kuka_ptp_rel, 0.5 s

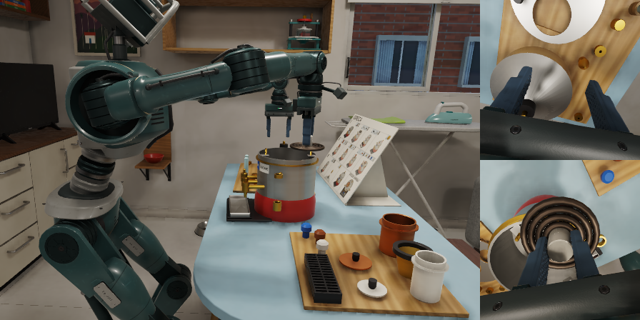R joints 105 14 -96 66 -76 94 -102, 548 -66 249, 1 0 -100, -44 -90 0, 27. L joints 86 50 -75 70 84 -100 107, 551 370 190, 0 0 -100, -100 6 0, 66. Torso joints 339. Base. Camera 266 -1037 428, 9 97 -24, 100 -9 2

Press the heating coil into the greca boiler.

R: PTP_REL {A1 -0.44, A2 -7.63, A3 -0.34, A4 2.63, A5 0.83, A6 -3.34, A7 9.89}
R: GRIP(16.8)
L: PTP_REL {A1 0.17, A2 -0.06, A3 0.02, A4 0.00, A5 0.02, A6 -0.19, A7 0.06}
SET_torso({t1 -1.4})
